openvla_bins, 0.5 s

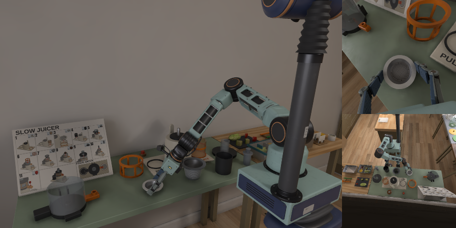R -82 332 1099, -56 76 33, 16 -28 94, 99. Base. Camera 1401, 1 -96 -29

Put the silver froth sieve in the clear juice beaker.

136 116 124 128 130 129 168 128 128 128
